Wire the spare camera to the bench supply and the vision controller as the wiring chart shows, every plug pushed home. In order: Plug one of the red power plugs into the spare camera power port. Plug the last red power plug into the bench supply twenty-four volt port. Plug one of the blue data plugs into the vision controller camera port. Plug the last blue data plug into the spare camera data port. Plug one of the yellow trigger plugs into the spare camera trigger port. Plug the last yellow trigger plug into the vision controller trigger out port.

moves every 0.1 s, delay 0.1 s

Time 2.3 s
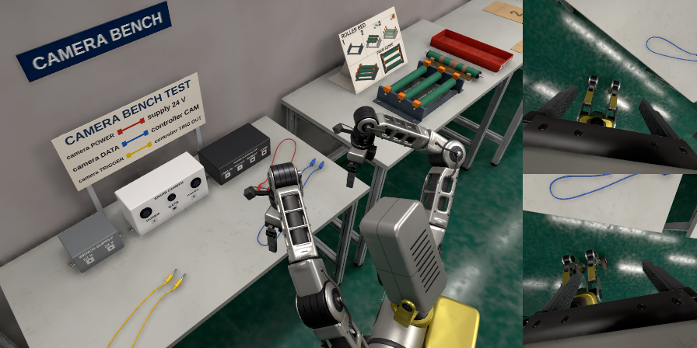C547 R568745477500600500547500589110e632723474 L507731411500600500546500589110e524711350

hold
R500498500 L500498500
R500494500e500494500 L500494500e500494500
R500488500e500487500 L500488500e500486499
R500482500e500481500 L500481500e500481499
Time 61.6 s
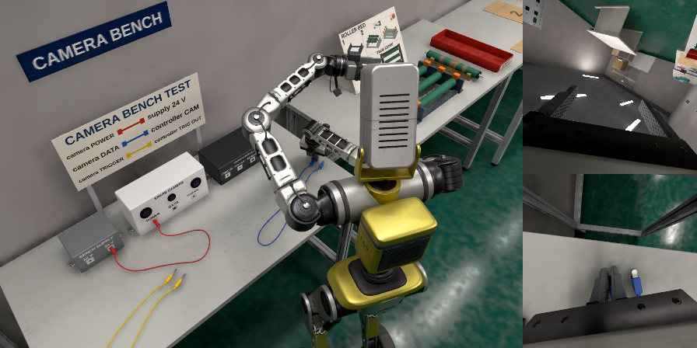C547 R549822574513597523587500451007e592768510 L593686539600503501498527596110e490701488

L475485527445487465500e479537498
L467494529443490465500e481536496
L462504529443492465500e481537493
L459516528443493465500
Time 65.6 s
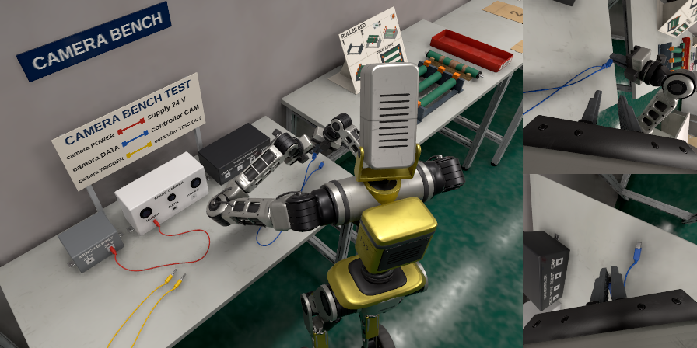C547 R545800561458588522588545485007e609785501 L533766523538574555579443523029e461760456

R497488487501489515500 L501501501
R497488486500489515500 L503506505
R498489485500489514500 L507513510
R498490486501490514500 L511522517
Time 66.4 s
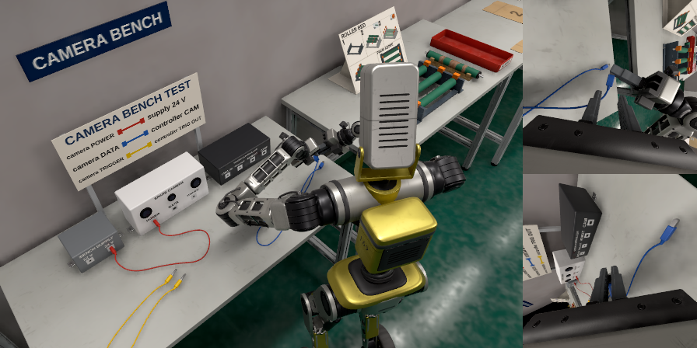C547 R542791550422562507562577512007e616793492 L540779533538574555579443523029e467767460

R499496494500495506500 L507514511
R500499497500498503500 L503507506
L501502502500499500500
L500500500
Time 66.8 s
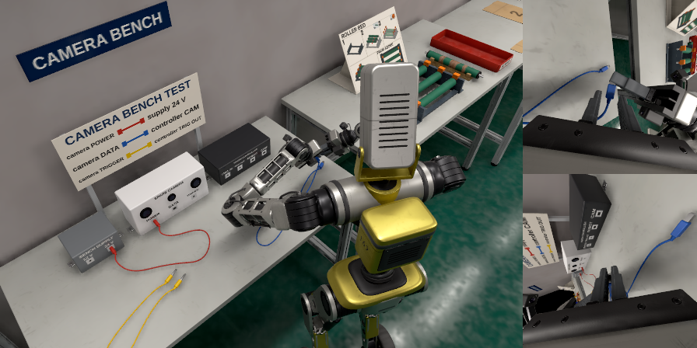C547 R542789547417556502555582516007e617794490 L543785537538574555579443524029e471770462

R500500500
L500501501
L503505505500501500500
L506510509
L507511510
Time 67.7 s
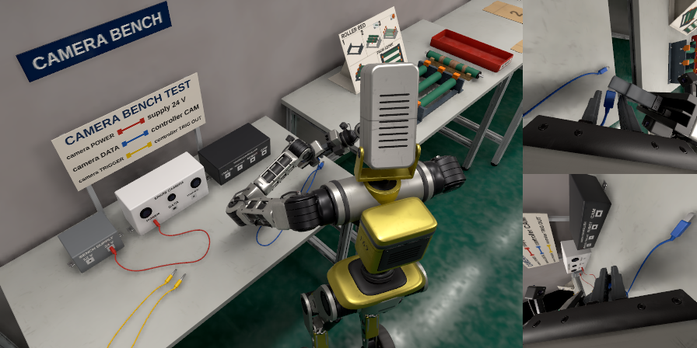C547 R542789547417556502555582516007e617794490 L546790541538574555579443523029e475772465

L500500500501500500470
hold
hold
hold
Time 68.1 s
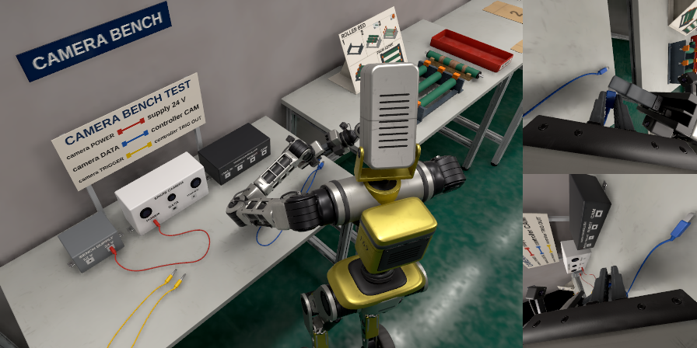C547 R542789547417556502555582516007e617794490 L546790541538574556579443523015e475772464

hold
hold
R500500500500500500523
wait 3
R505497500
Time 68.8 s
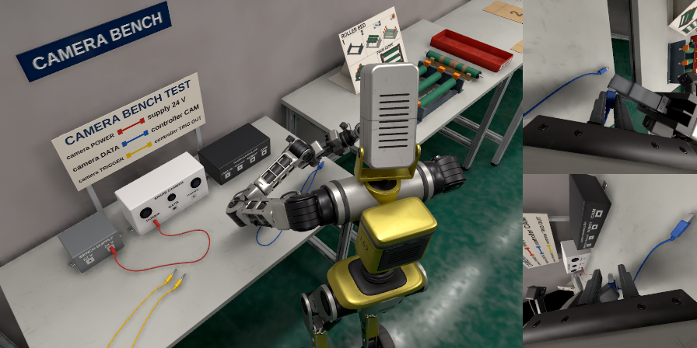C547 R542789547417556502555582516030e617794490 L546790541538574556579443523015e475772464

R514490500
R524487499501500497500 L495502502498499501500
R529489497503500492500 L487507507497497504500
R527495495505500488500 L477512513495494508500
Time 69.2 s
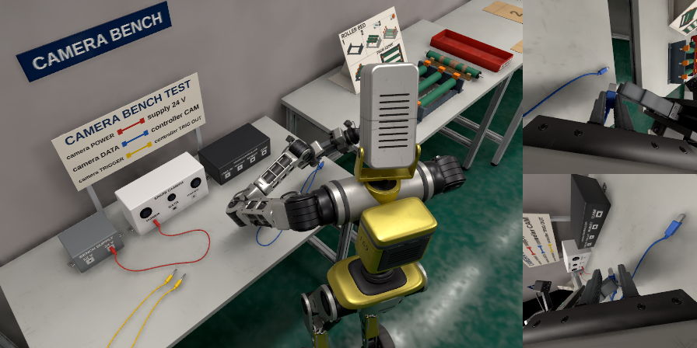C547 R549786547419558503558580517030e621794492 L544790542536575555579444524015e475772465

R521502494507501485500 L468517518493491511500
R516506494507501484500 L462518521492490513500
R515507494507501483500 L461519521492489514500
R515506494508500483500e516493513 L461519521492489514500
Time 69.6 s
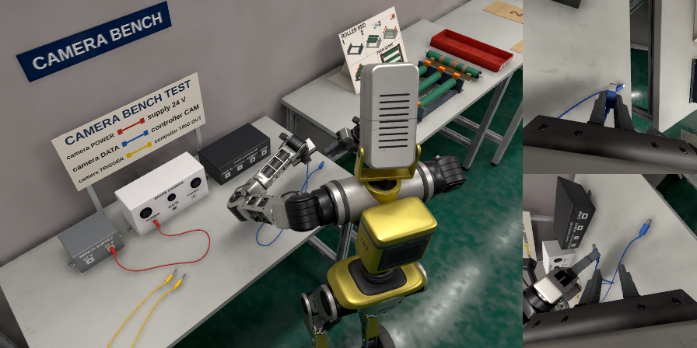C547 R558786544434574510574563523030e627793495 L531797551516585551583461539015e477768471

R516506494508500483500e521490517 L461519521492489514500
R516506494507501483500e521488518 L461518521492489514500
R516506494507501483500e518486518 L461518521492489514500
R516506493507501483500e516485518 L463517520492491512500
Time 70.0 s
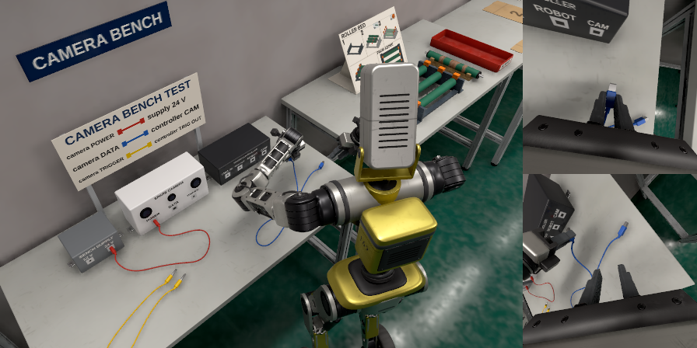C547 R564789541452586518587542527030e633789500 L516805559493590542582481554015e480765476

R517505494507501483500e513484517 L466516519494492510500
R516505494507500484500e510484517 L473515517496495508500
R515504494507500484500e508483517 L480513515499497504500
R513504495505501487500e505485515 L488509511500499501500
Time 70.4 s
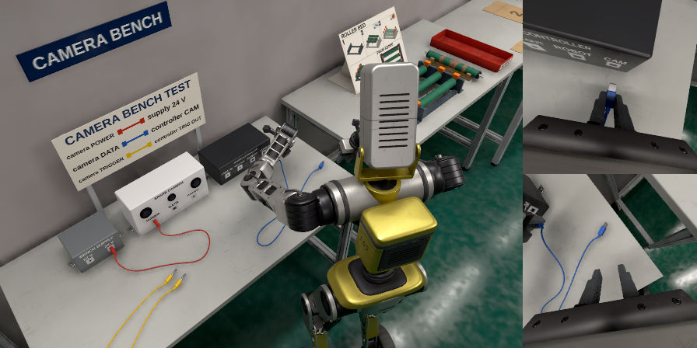C547 R571791538478593528595513529030e641781508 L501813569474591532576500565015e489761485

R509502496504501491500e503489510 L495504505
R505502498502500495500e502493506
R502500499 L501500500
hold
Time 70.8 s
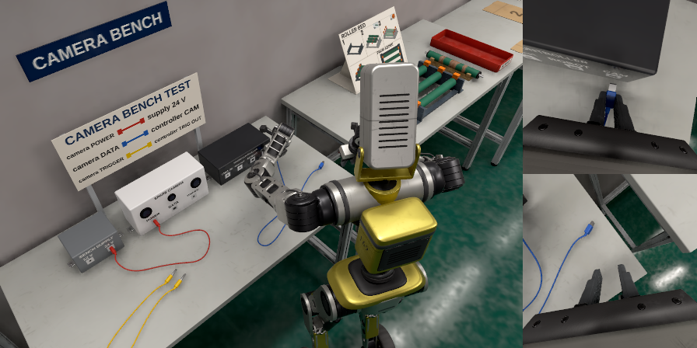C547 R575792536490594533596500528030e642778511 L499814571473591532576499565015e490761485

hold
hold
L499500501
L497500502
L495499503500500501500
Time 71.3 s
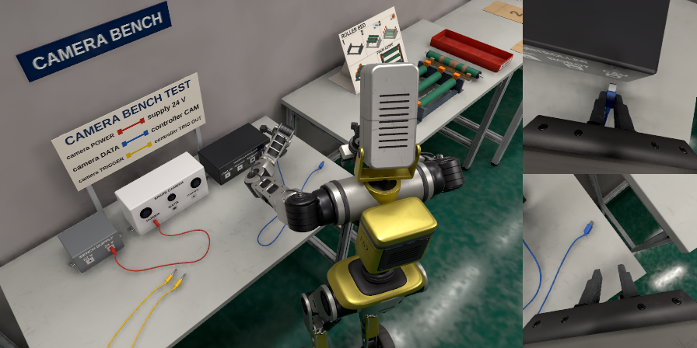C547 R575792536490594533596500528030e642778511 L499814571473591532576499565015e490761485

L495499503
L496500504
L496500504
L496500504
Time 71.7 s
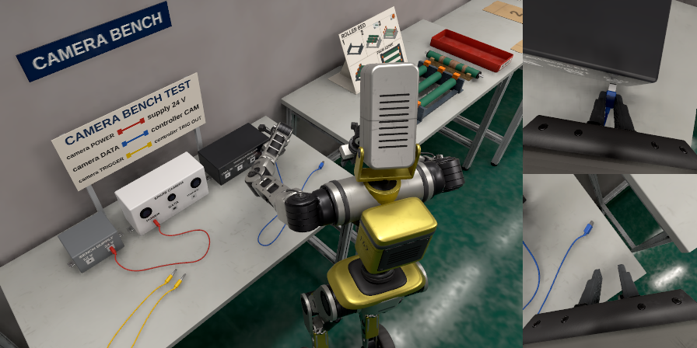C547 R575792536490594533596501528030e642778511 L497814572473591532576500565015e491760486

L496500504
L495501504
L495501505
L495501505
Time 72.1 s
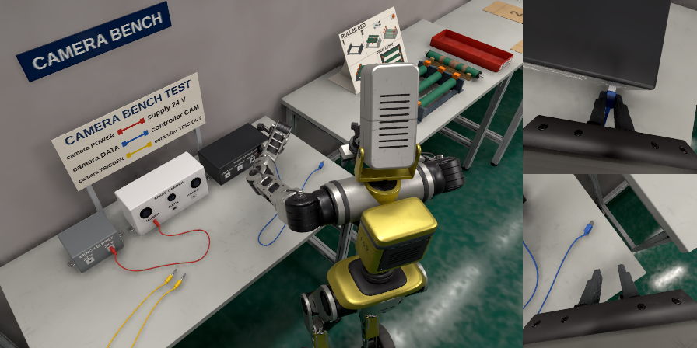C547 R575792536490594533596501528030e642778511 L496814574473591532576500565015e492759487

L494501506
L493501507
L492501508
hold
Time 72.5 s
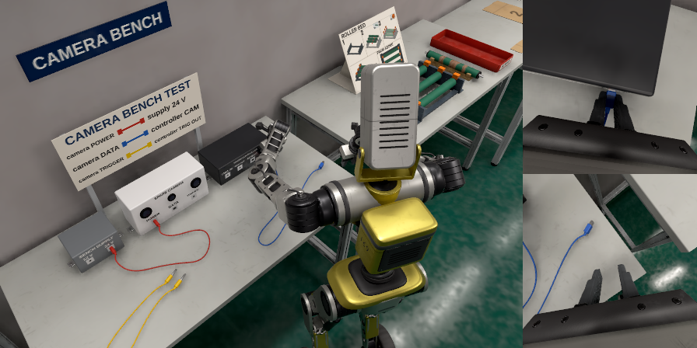C547 R575792536490594533596501528030e642778511 L495814575473591531576500565015e494758489

L494501506
hold
hold
L497501502
L500501499
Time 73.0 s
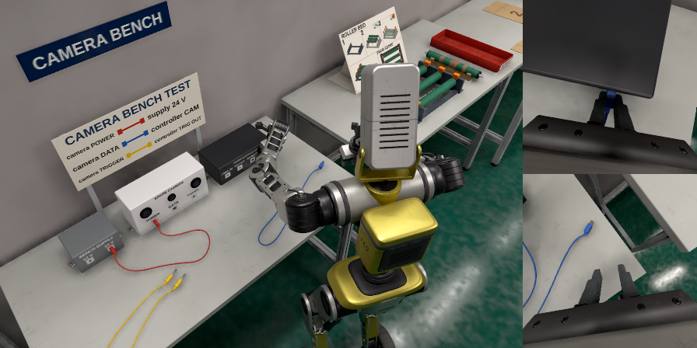C547 R575792536490594533596501528030e642778511 L495814575473591531576501565015e493758488

R500501501500500499500 L501501499
R500500500
hold
hold
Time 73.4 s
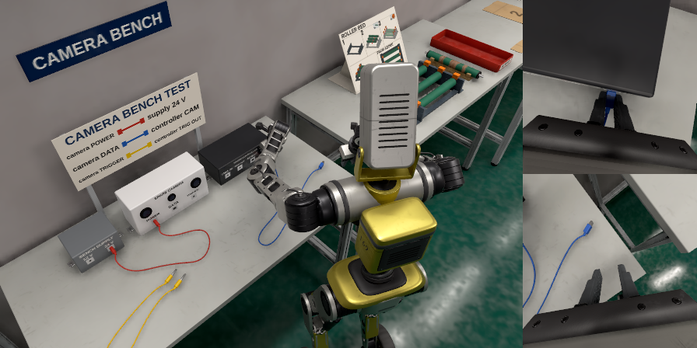C547 R575792536491594533596500528030e642777512 L495814575472591532576500565015e493759488

R497501504498503500500 L501501499500500500515
R495503509497506500500e494495506 L502499498
R491504515495510501500e492490510 L503489495
R489505519494514501500e489488512 L505479490
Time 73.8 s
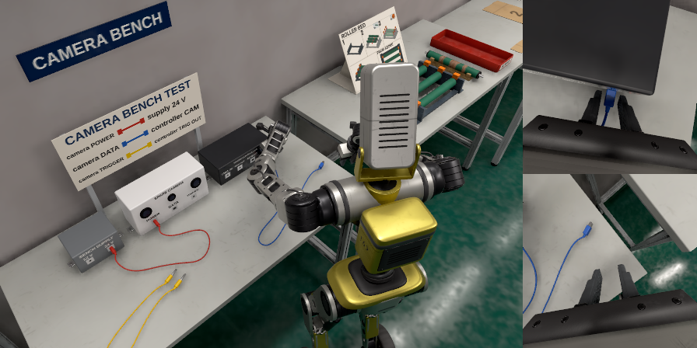C547 R574793538492595531597500524030e640777513 L495814575472591532576500565030e492759488

R487507520493515501500e485487512 L505475478499500499500e476496487
R487509521493515500500e485487511 L503476464498500498500
R486510521493516500500e486484512 L499479455498500498500
R487511521493516501500e487484511 L498483450498500498500
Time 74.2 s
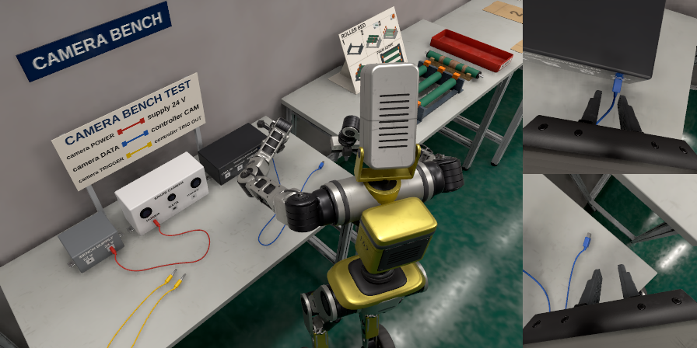C547 R569796547497597523600503503030e635771518 L497804566473591531576500565030e482758482

R487513522493516501500e484489507 L497485449497500498500
R487515522493515501500 L496486449497500498500
R486517521493515501500 L496486450497499498500
R486517521494515501500 L497486452497499498500
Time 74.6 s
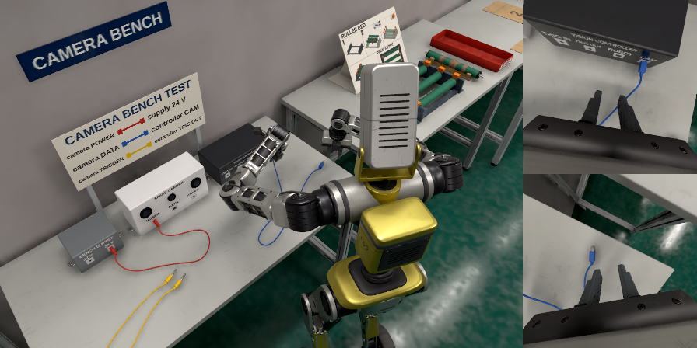C547 R564801557500599512598503479030e627766522 L495797545476593529576500565030e469759469

R486519520494515501500 L498489462
R487519519494514500500 L498493473498500499500
R490515515495511500500 L499497486
R493510510497507501500
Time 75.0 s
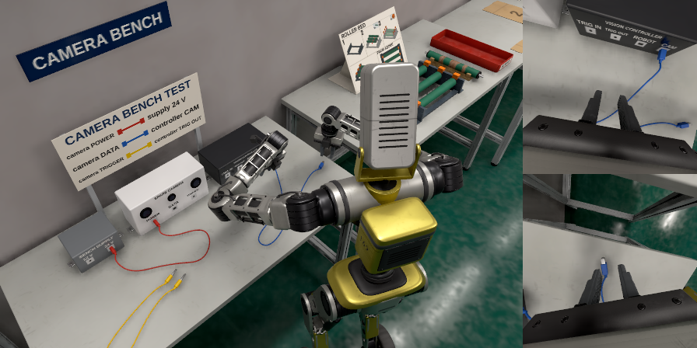C547 R558809565501600502591500458030e616764522 L493793528477594527576500565030e461759459

R497505505 L500500500
R499502502
R500501501501500500500
R500500500
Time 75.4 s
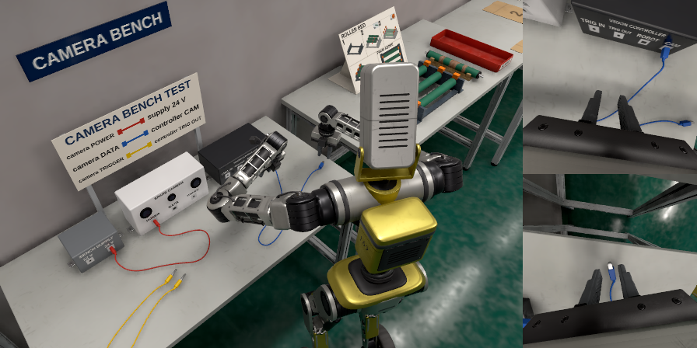C547 R557812568500600499588500452030e612762522 L493792527478594526576500565030e461758459

hold
R500501500
R500508500
R500516500500501500500
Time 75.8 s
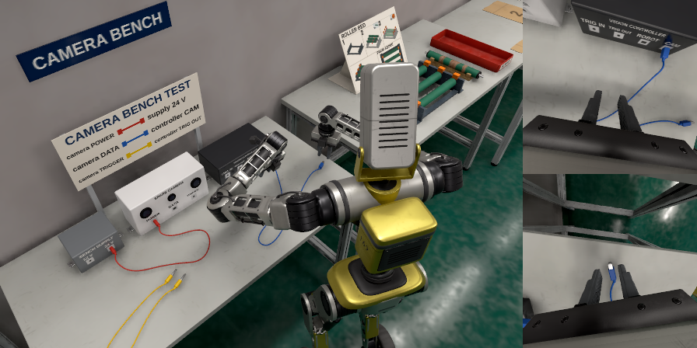C547 R557812568500600500588500452030e612763522 L493792527478594526576500565030e461758459

R500519500
R500517500
R500514500
R500512500
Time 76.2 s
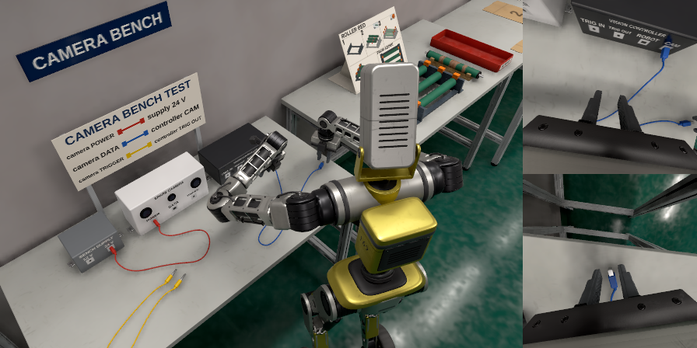C547 R557819568500600500587500451030e611765520 L493792527478594526576500565030e461758459

R500508500
hold
hold
hold
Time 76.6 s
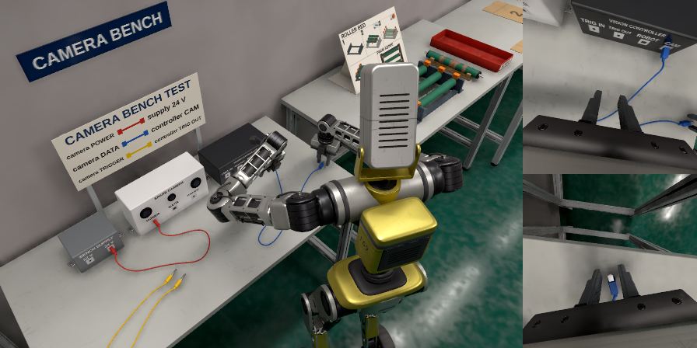C547 R557822568500600500587500451030e610766520 L493792527478594526576500565030e461758459

R500500500500500500470
hold
hold
hold
hold
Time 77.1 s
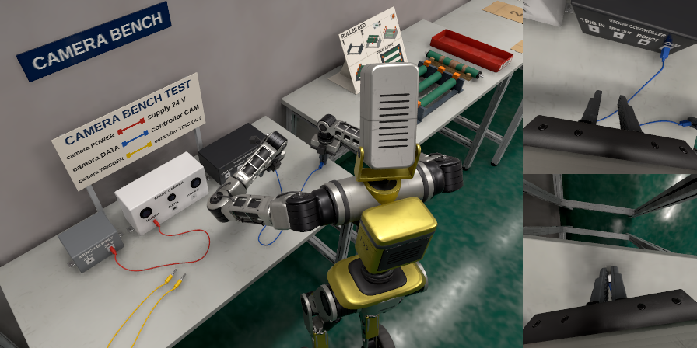C547 R557823568500600500587500451007e610766520 L493792527478594526576500565030e461758459

hold
R500488499 L501500498502501497500
R497476497500499501500 L502501495504503494500
R486471489500494505500 L502501492507504490500
R475474479500489508500 L503501490509506487500
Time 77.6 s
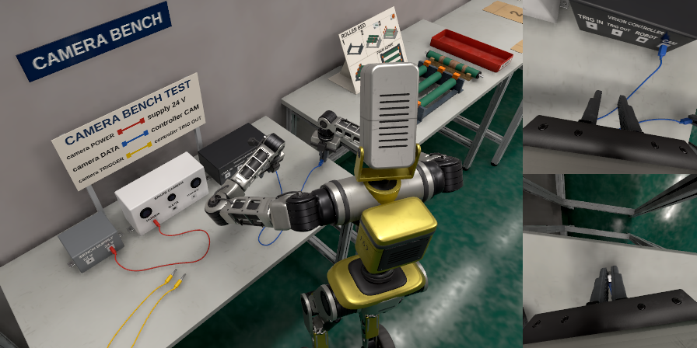C547 R556816567498600500588502452007e611765520 L493793526484594530577493563030e460759456

R469479472500487510500e502504498 L503500489510506486500
R468482470501486511500e501505498 L504500489511506486500
R468485471501486512500 L504500489511506485500
R467486471500485512500 L504499489510507485500
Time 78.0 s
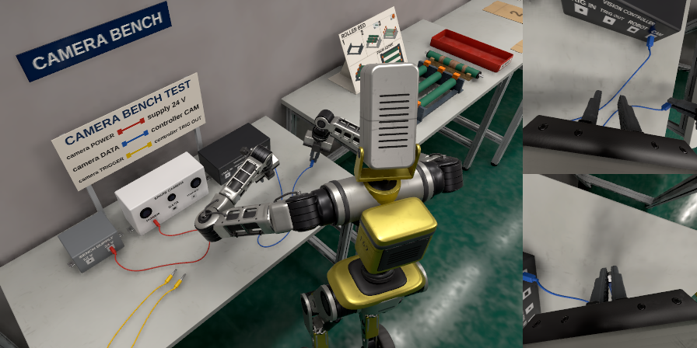C547 R542807556484599501594516471007e612766520 L495793521507590544578468553030e453757440

R467488471500485512500 L504498489510507486500
R468490471500486512500 L504499488511506486500
R468492470500486511500 L504499488511506485500
R468493470501486511500 L504498488510507485500
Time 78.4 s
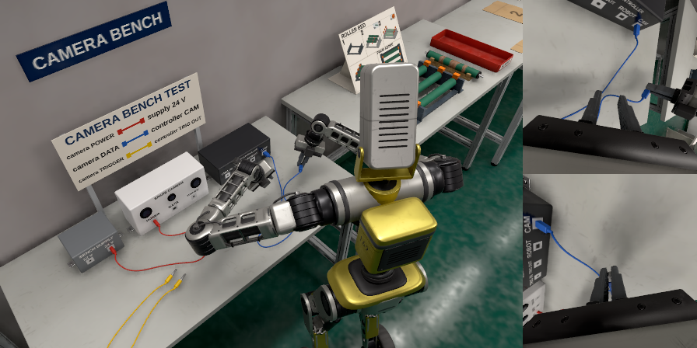C547 R528802545467594496594533491007e609769517 L496792516530579554573445540030e450750423

R468495470501486512500 L504498488510507485500
R469497471500486512500 L505498490511506485500
R469498471500486511500 L507502495511505486500
R470499473501487510500 L511506502509505488500
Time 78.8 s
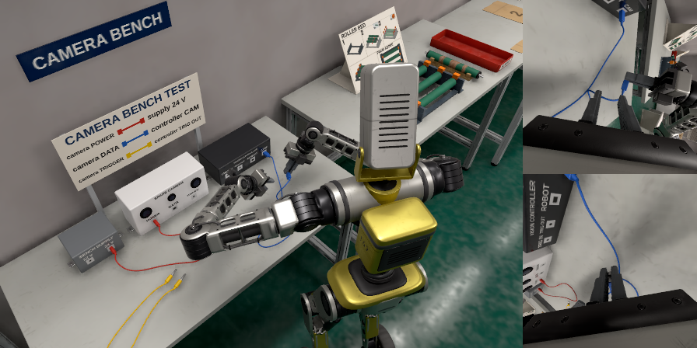C547 R514800533453588489587548511007e605772513 L498792511552561560561425524030e448740412

R477500478501490509500 L514510509506503493500e503522507
R485501485500493506500 L514510512e503522512
R493500493500496503500 L509506509e502514509
L503503503e501505504
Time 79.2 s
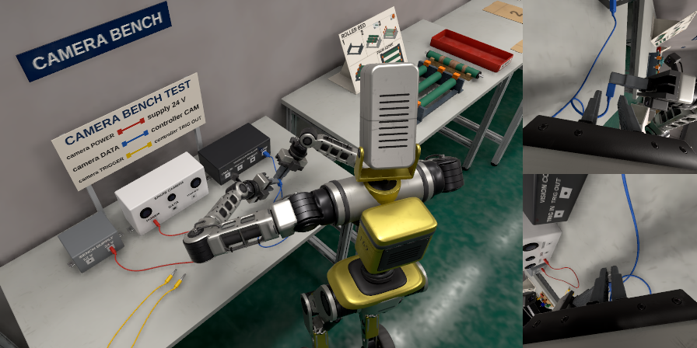C547 R504800525446582483579557523007e600774510 L503795515559552562555418516030e449746414

hold
hold
hold
R500500500
L503502502
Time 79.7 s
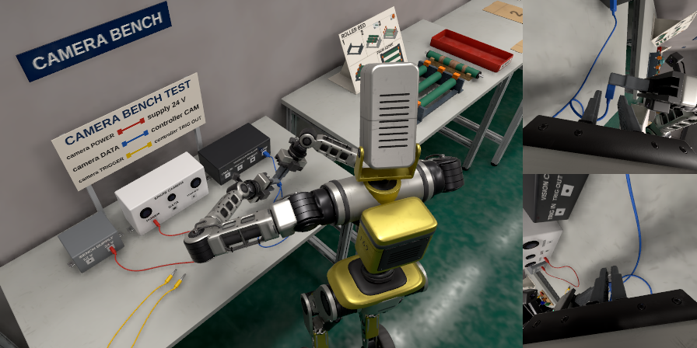C547 R504800525446582483579557524007e600774510 L504796515559552562555418516030e450747415

L507505507500500499500
L509508511501500499500
L509508511
L507506508
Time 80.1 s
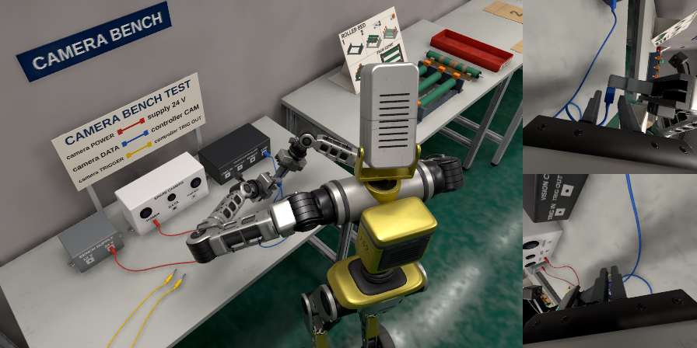C547 R504800525446582483579557524007e600774510 L507799519559551562554418516030e451753418

hold
hold
hold
L500500500500500500470
hold
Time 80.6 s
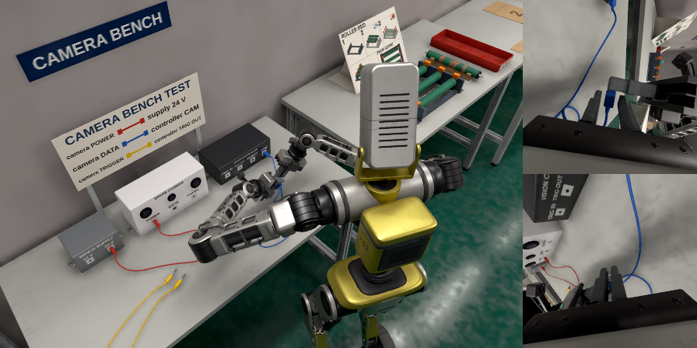C547 R504800525446582483579557524007e600774510 L508799519559551562555418516030e451754419

hold
hold
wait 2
R500500500500500500523
hold
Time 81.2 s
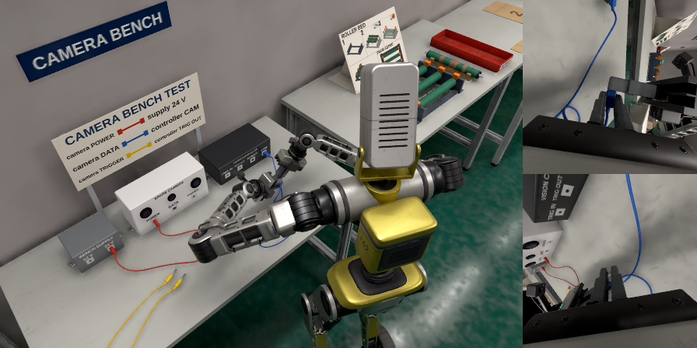C547 R504800525446582483579557524007e600773510 L508799519559551562555418516015e451754419

hold
hold
R504495501
R510485503
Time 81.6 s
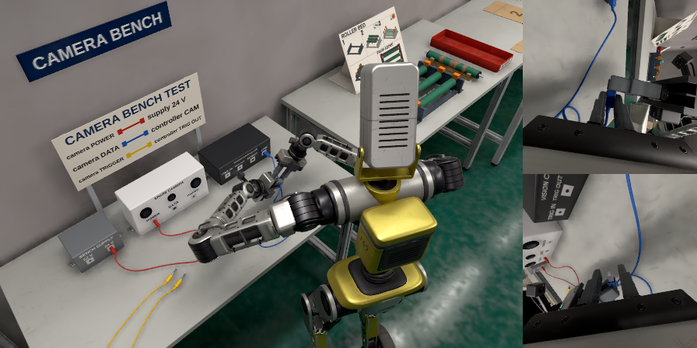C547 R504800525446582483579557524030e600773510 L508799519559551562555418516015e451754419

R520479508502501498500 L493501497498499502500
R532480514506501495500e520493516 L480503493496498505500
R540487519509502492500 L465505488494496509500
R543495520512502489500 L452508484493494513500
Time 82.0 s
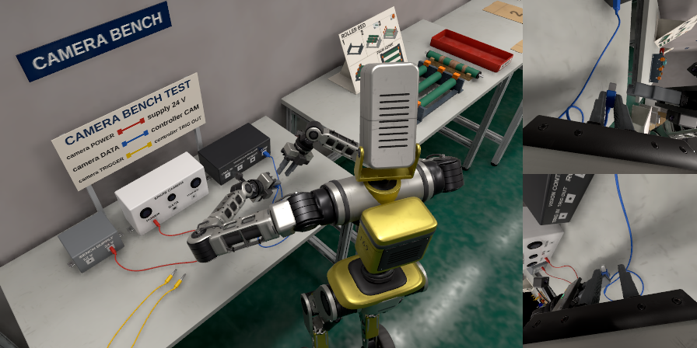C547 R513793527448585487581553525030e605772514 L504800518557555562557420518015e451752418

R543500521513503488500 L445509481491493515500
R543502521514503487500 L442509481490493515500
R544502522514503487500 L442508481490493515500
R544501522514502488500 L442508480491493516500
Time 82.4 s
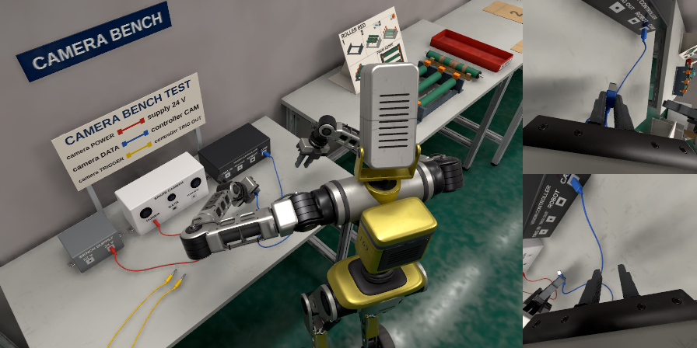C547 R534792536466594508590531530030e619769519 L478804511535573558571439535015e448737412

R543501521513502488500 L442507480491493516500
R542501520513503488500 L442507479490493515500
R537500518512503489500 L441507479490492515500
R528500513509502492500 L442507479491492516500
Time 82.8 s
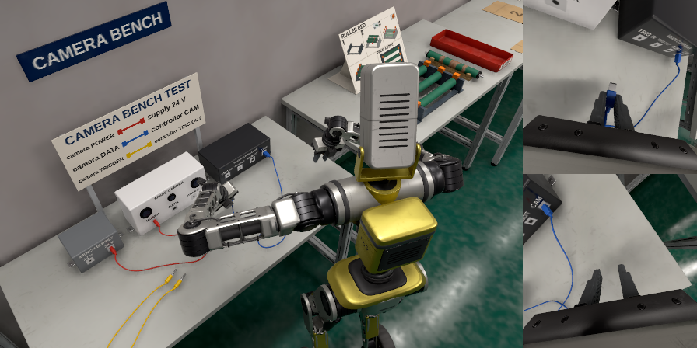C547 R552792545484595527595508530030e629766521 L453807503511586550578462549015e448730409

R516500508505501495500 L442507479490493516500
R506500503 L442506479490493515500
R501500501 L445507483491493514500
L450508487493494513500
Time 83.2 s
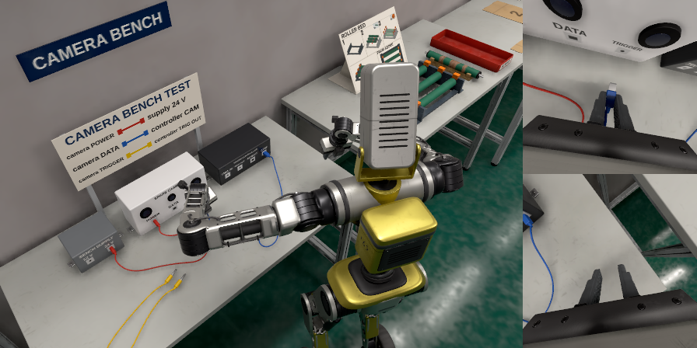C547 R559792547490594533596500529030e631766522 L428810496485591538578487561015e448731410

L460509495495496510500
L473511504497498505500
L486509507
L495504505
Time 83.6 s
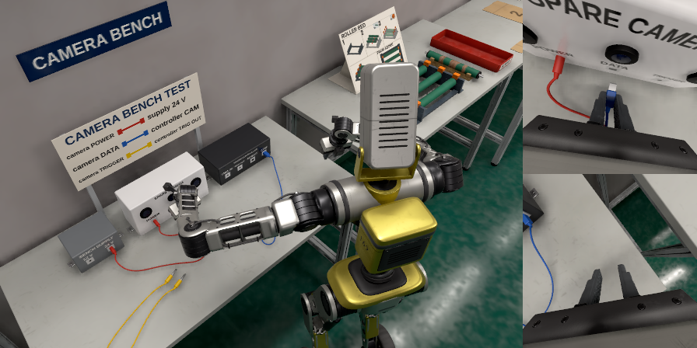C547 R559792547490594533596500529030e631766522 L413814495473591532576500565015e448739413

hold
hold
hold
L499500500
L497500502
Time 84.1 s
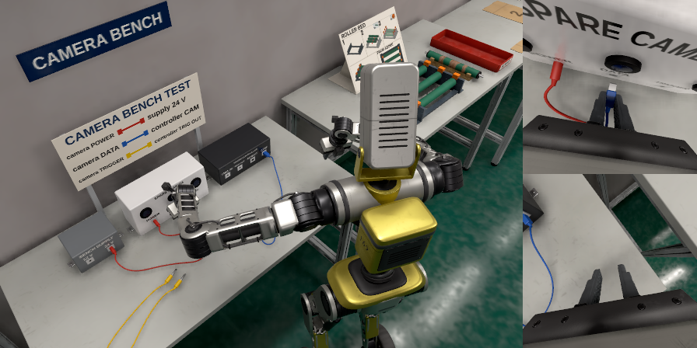C547 R559792547490594533596500529030e631766522 L412814496473591532576500565015e448740414

L495500503
L495500503
L495500503500500501500
L496500504
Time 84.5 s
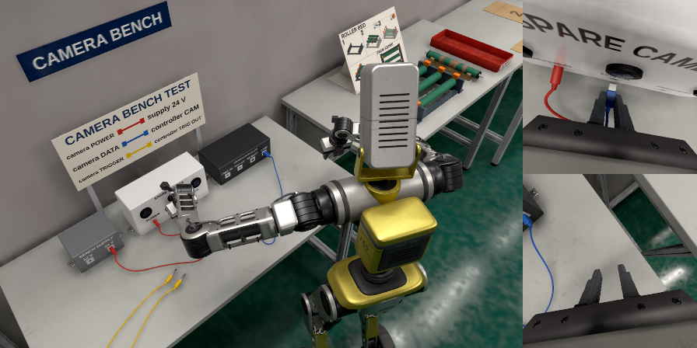C547 R559792547490594533596500529030e631766522 L411814497473591532576500565015e448741415

L496500505
L496500505
L496500504
L495501505
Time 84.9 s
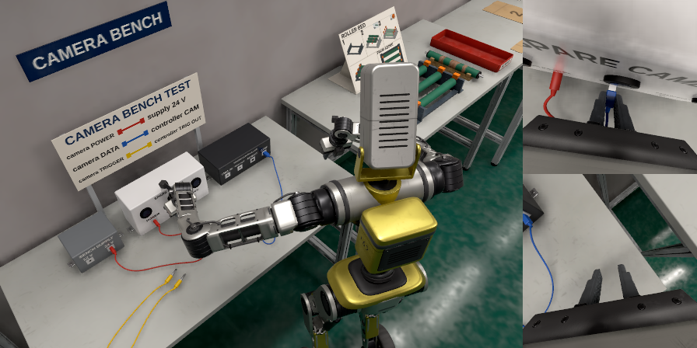C547 R559792547490594533596500529030e631766522 L409814499472591532576500565015e449744417

L495501505
L495501505
L493501507
L492501508
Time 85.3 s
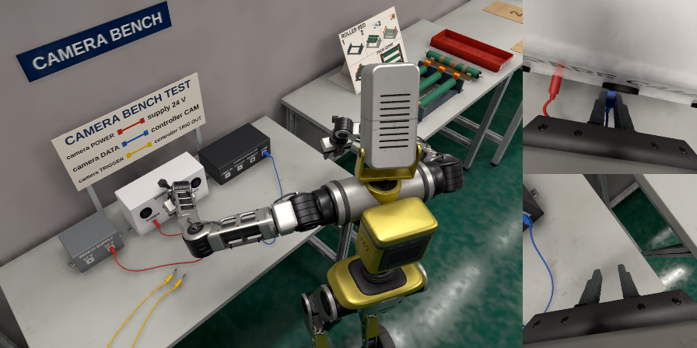C547 R559792547490594533596500529030e631766522 L408814500473591531576500565015e449745418

L494501506
hold
hold
L498501502
L500501499
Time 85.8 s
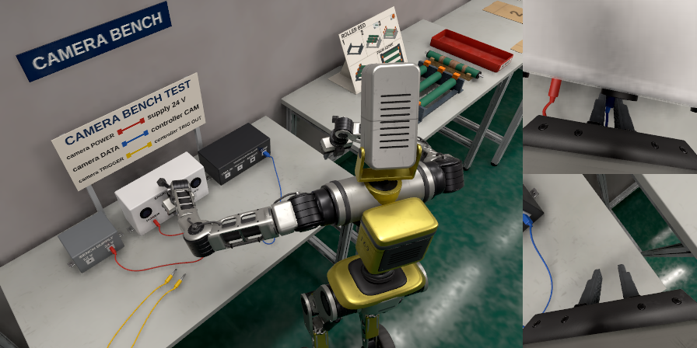C547 R559792547490594533596500529030e631766522 L408814500473591531576500565015e449746419

L501501499
L501501499
hold
hold
